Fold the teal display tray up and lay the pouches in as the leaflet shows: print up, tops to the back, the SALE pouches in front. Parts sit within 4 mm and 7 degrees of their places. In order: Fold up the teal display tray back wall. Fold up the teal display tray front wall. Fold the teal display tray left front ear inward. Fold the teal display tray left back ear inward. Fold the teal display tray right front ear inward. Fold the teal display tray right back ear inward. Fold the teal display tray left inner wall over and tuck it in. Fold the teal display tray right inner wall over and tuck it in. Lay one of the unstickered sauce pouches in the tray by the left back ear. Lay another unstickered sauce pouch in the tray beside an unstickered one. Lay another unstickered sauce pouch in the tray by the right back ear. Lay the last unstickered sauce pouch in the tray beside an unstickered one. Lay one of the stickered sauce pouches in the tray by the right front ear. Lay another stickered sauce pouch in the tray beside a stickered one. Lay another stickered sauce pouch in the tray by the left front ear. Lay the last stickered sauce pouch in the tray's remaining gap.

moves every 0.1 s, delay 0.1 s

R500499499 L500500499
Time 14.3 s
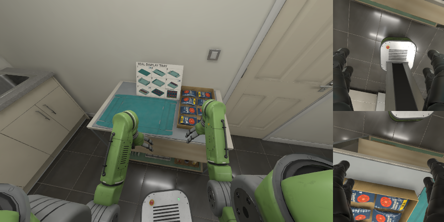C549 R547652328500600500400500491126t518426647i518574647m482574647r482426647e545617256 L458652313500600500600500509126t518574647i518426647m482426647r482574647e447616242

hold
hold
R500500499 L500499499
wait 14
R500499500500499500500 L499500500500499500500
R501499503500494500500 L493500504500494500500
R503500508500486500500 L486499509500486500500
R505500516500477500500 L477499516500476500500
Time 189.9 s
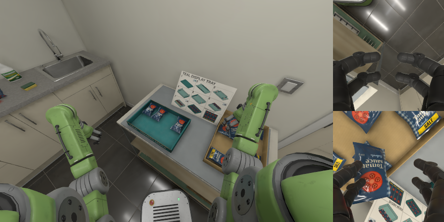C549 R596639340501600501401501483086t518449647i518551647m482552647r482449647e561605277 L390653323500600500400500491024t519520631i518480631m482480631r482519630e430619264

hold
R500499499
hold
hold
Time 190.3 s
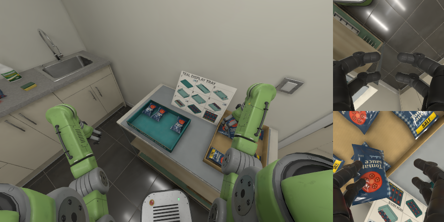C550 R595640340500600500401500484086t518449647i518551647m482552647r482449646e560605277 L390653323500600500400500491024t519520631i518480631m482480631r482519630e430619264

hold
hold
R495500499503502499500
R488500498505504499500
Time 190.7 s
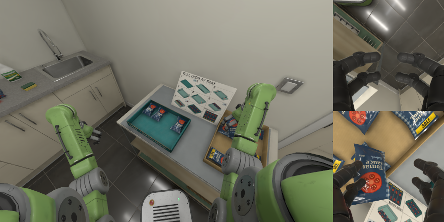C549 R595640340500600500401500484086t518449647i518551647m482552647r482449646e561605277 L390653323500600500400500491024t519520631i518480631m482480631r482519630e430619264

R479500496507506498500
R472500496508508498500
R466500497507511499500
R462499499505513501500r500499501
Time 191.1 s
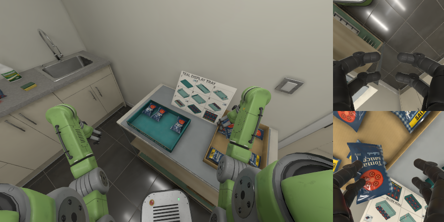C549 R587640339503600509400504493086t518449647i518551647m482552647r482449646e556612271 L390653323500600500400500491024t519520631i518480631m482480631r482519630e430619264

R462499500504513502500
R462499500503513503500
R463499501502513504500
R463498502501513504500r500501500
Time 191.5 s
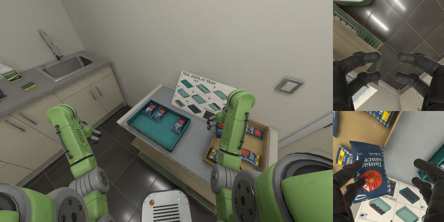C549 R571640340504599515401502513086t518449647i518551647m482552647r482448647e550617266 L390653323500600500400500491024t519520631i518480631m482480631r482519630e430619264

R463498503501512504500
R464498503501512504500r500501499
R464499502501512504500
R465499502501512504500
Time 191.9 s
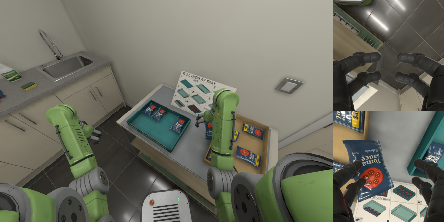C549 R555640342502599516405496531086t518449647i518551647m482552647r482449647e547617266 L390653323500600500400500491024t519520631i518480631m482480631r482519630e430619264

R466500503501511504500r500500499
R469501503499510504500
R475504502497508503500
R481508501495506501500
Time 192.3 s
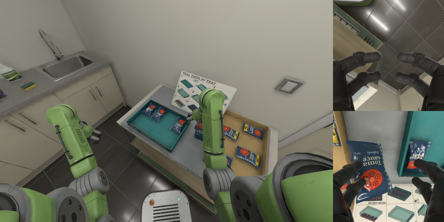C549 R540640343499599516412492547086t518449647i518551647m482552647r482449646e544618267 L390653323500600500400500491024t519520631i518480631m482480631r482519630e430619264

R485510502495505501500
R487511501494504501500
R492512500495503500500
R497512499496501500500
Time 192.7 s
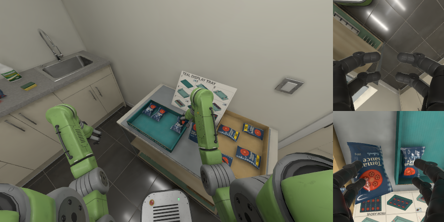C549 R533645344499600508416495555086t518449647i518551647m482552647r482449646e542616270 L390653323500600500400500491024t519520631i518480631m482480631r482519630e430619264

R500512499497500500500
R501512499497500500500
R502509499497500499500r500499501
R501506499
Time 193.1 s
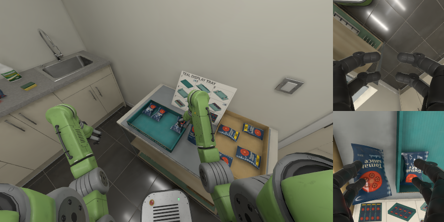C549 R532651344499600502417498556086t518449647i518551647m482552647r482449646e542618272 L390653323500600500400500491024t519520631i518480631m482480631r482519630e430619264

hold
R501500499500500500500
hold
Rr500501500
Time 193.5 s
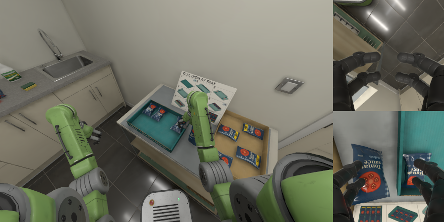C549 R532653344499600500417499556086t518449647i518551647m482552647r482448647e542618272 L390653323500600500400500491024t519520631i518480631m482480631r482519630e430619264

Rr500501499
hold
hold
hold
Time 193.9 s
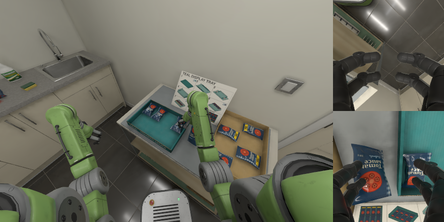C549 R532653344499600500417499556086t518449647i518551647m482552647r482449647e542618272 L390653323500600500400500491024t519520631i518480631m482480631r482519630e430619264

R502502499
R505506500
R510510501
R514512502
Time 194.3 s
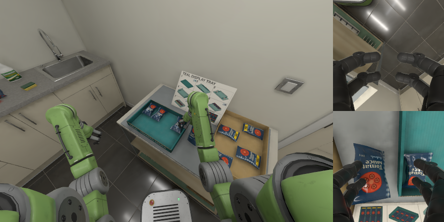C549 R533654344499600500417499556086t518449647i518551647m482552647r482449647e542619272 L390653323500600500400500491024t519520631i518480631m482480631r482519630e430619264

R517514502
R517514502
R517514503
R516514503
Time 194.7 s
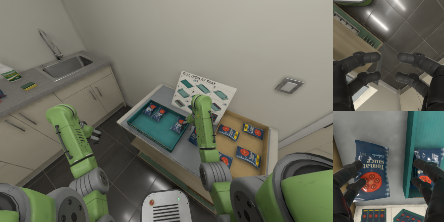C549 R540660345499600500417499556086t518449647i518551647m482552647r482449647e544624273 L390653323500600500400500491024t519520631i518480631m482480631r482519630e430619264

R516514503
R516514503
R515514503r500499500
R513514503
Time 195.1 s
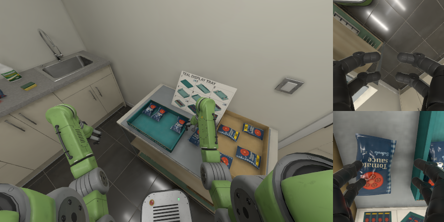C549 R546667347499600500417499556086t518449647i518551647m482552647r482449646e546628274 L390653323500600500400500491024t519520631i518480631m482480631r482519630e430619264

R510512502
R507510501
R505507500
R503504499
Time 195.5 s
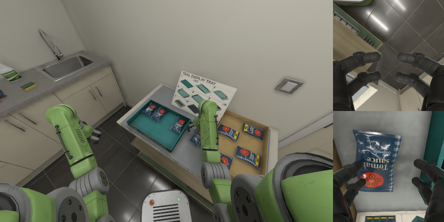C549 R551672349499600500417499556086t518449647i518551647m482552647r482449647e547631274 L390653323500600500400500491024t519520631i518480631m482480631r482519630e430619264

R501501499
hold
hold
hold
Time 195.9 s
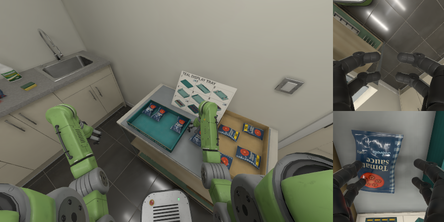C549 R551674349499600500417499556086t518449647i518551647m482552647r482449647e547632274 L390653323500600500400500491024t519520631i518480631m482480631r482519630e430619264

hold
R501500500
Rr500499500
hold
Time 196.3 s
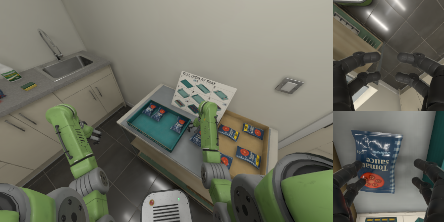C549 R551674349499600500417499556086t518449647i518551647m482552647r482449647e547632274 L390653323500600500400500491024t519520631i518480631m482480631r482519630e430619264

R501499499
hold
hold
hold
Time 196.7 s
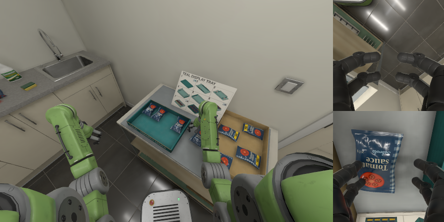C549 R552674349499600500417499556086t518449647i518551647m482552647r482448647e547632274 L390653323500600500400500491024t519520631i518480631m482480631r482519630e430619264

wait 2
R501498498501500502500t500503500i500498500m500499500r500502500
R502497498503500504500t500508500i500492500m500493500r500508500
R504496497505500506500t500512500i500488500m500489500r500512500
R505495496506500509500i500488500m500489500r500512500
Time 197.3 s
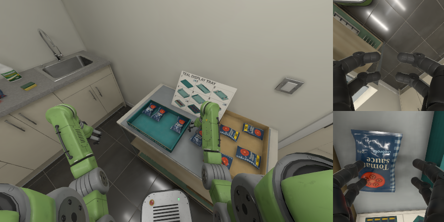C549 R552673349495600503417494556077t518454647i518547647m482548647r482452647e547632273 L390653323500600500400500491024t519520631i518480631m482480631r482519630e430619264

R504494496506500510500t500506500i500488500m500489500r500512500
R504494497506500509500t500503500i500488500m500488500r500512500
R504496497505500507500t500508500i500488500m500488500r500512500
R503498497503500504500t500512500i500488500m500488500r500512500
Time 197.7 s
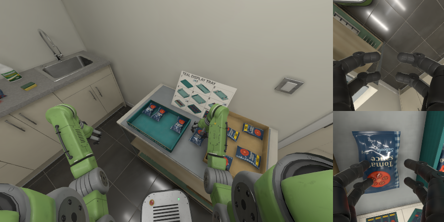C549 R553671348482598512419478555055t518462647i518533647m482535647r482464647e549634269 L390653323500600500400500491024t519520631i518480631m482480631r482519630e430619264

R503499497501500502500t500512500i500494500m500493500r500512500
R503499498i500495500m500494500r500506500
R503500498t500506500i500497500m500495500r500506500
R503500497t500503499i500494498m500494498r500506498
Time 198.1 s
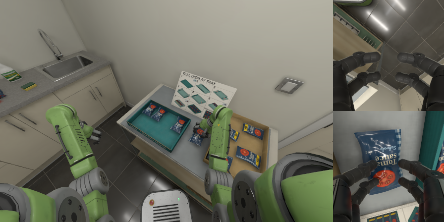C549 R555671347479597514420475554033t518475647i518524647m482525647r482474648e550635268 L390653323500600500400500491024t519520631i518480631m482480631r482519630e430619264

R503500497t500508498i500488497m500488497r500514496
R503499497t500501500i500500501m500499500r500503499
R502500497501500501500i500503501m500502501
R502500497
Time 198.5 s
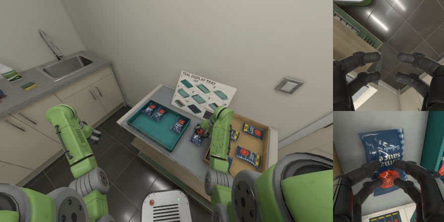C549 R556671346479597514420475554022t518480646i518518646m482518646r482480646e550635267 L390653323500600500400500491024t519520631i518480631m482480631r482519630e430619264

R503500497
R504500497
R503500497
R503500497
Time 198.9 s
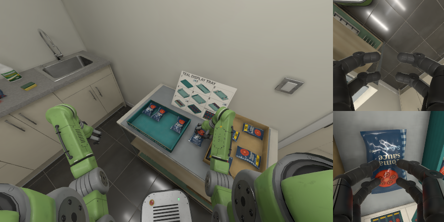C549 R557671346478597515420474554028t518478647i518522646m482521647r482477647e550636266 L390653323500600500400500491024t519520631i518480631m482480631r482519630e430619264

R503499497
R503499498499500498500
R501500499496500494500
R499500500493500490500
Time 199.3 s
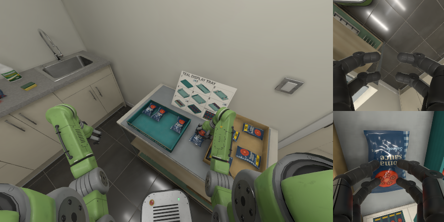C549 R558672345480597513419476554028t518478647i518522646m482521647r482477647e550635266 L390653323500600500400500491024t519520631i518480631m482480631r482519630e430619264

R498501501490500485500
R497502501488500482500r500502499
R497501501488500481500
R498501501489500483500
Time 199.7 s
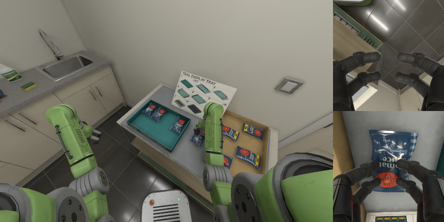C549 R558673345502600498417503556028t518478647i518522646m482522647r482478647e548631272 L390653323500600500400500491024t519520631i518480631m482480631r482519630e430619264

R498502500491500485500
R499502500492500487500
R499502500493500490500e494488512 Le500501501
R500501500495500493500
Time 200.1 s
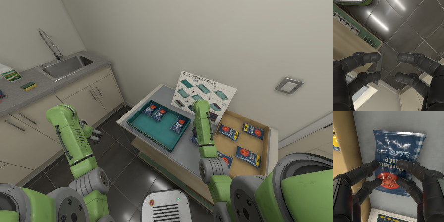C549 R558674345523596484421528554028t518478647i518522646m482522647r482479646e545627278 L390654323500600500400500491024t519520631i518480631m482480631r482519630e430619264

R500500499498500496500r500499500
R501501498
Ri500501501m500501500
hold
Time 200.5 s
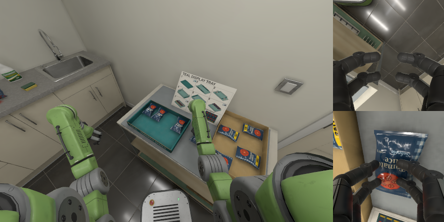C549 R558675345528594481422534553028t518478647i518521646m482522647r482478646e544625280 L390654323500600500400500491024t519520631i518480631m482480631r482519630e430620264

hold
hold
hold
Rr500499500
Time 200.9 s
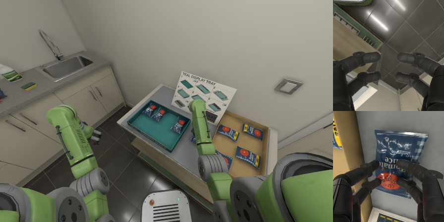C549 R558675345527594481422533553028t518478647i518522647m482522646r482479646e544625280 L390654323500600500400500491024t519520631i518480631m482480631r482519630e430620264

hold
R501500499500500499500
R500501499499500498500
R500502499498500497500
R500503499498500496500
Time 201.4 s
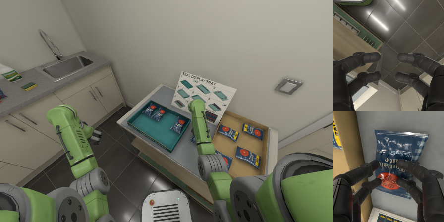C549 R557675345529594480422535553028t518478647i518522647m482522646r482479646e544625281 L390654323500600500400500491024t519520631i518480631m482480631r482519630e430620264

R500503500498500496500i500502500m500501501
R501502500498500497500r500498500
R501502498m500502501
Ri500503501
